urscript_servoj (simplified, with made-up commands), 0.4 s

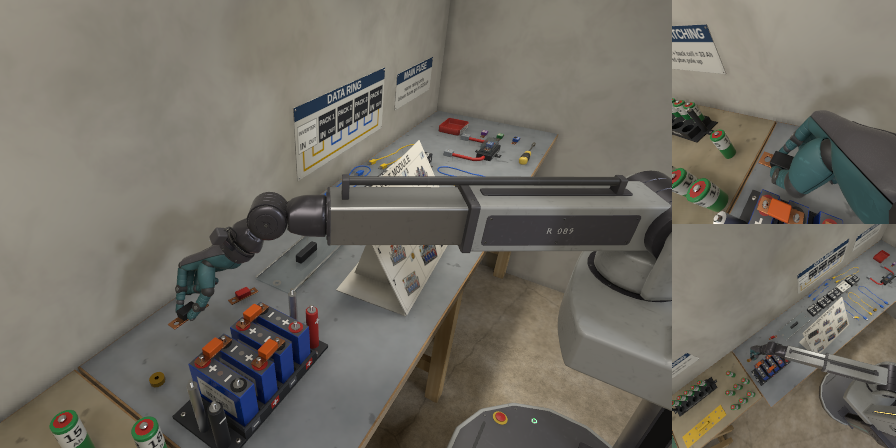R joints -35 91 208 9 -45 46, 705 534 201, -9 62 -78, 99 1 -11, 1, tips 15 33 122, 15 64 123, 7 33 70, -8 29 64, -17 31 56. Torso joints 698. Base. Camera 164 862 762, 46 -69 -55, -83 -55 0
servoj([-0.6123, 1.5899, 0.208, 0.1572, -0.7901, 0.7986])
rq_move(253)
set_thumb([0.015, 0.033, 0.122])
set_index([0.015, 0.064, 0.123])
set_middle([0.007, 0.033, 0.070])
set_ring([-0.008, 0.029, 0.064])
set_little([-0.017, 0.031, 0.056])
set_torso([0.698])
set_base([0.000, 0.000, 0.0000])

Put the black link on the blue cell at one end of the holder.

servoj([-0.6640, 1.5816, 0.184, 0.1257, -0.7778, 0.8407])
rq_move(255)
set_thumb([0.017, 0.043, 0.119])
set_index([0.016, 0.056, 0.121])
set_middle([0.007, 0.032, 0.070])
set_ring([-0.008, 0.029, 0.062])
set_little([-0.016, 0.031, 0.056])
